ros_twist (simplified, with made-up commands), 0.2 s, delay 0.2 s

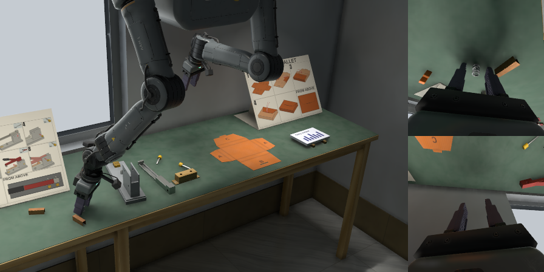R 336 -221 268, 37 -3 -93, -16 98 -9, 42. L 137 377 21, 24 19 -95, -61 79 1, 44. Base. Camera -1145 941 970, 68 -58 -45, -63 -77 4

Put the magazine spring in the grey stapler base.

right_twist: {linear: {x: 0.000, y: 0.000, z: 0.000}, angular: {x: 0.00, y: 0.00, z: 0.00}}
right_gripper: {position: 0.043}
left_twist: {linear: {x: 0.000, y: 0.000, z: 0.000}, angular: {x: 0.00, y: 0.00, z: 0.00}}
left_gripper: {position: 0.015}
cmd_vel: {linear: {x: 0.000, y: 0.000}, angular: {z: 0.00}}
